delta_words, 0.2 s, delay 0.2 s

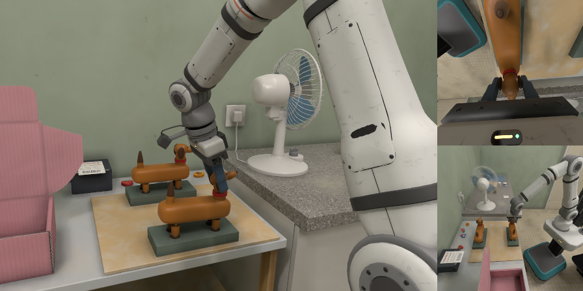R 13 295 750, 31 94 15, -41 -1 91, 47. Camera 445, 1 26 96, 100 -5 0

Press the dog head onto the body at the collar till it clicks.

R right 1 up 3 tipaway 0 close 10
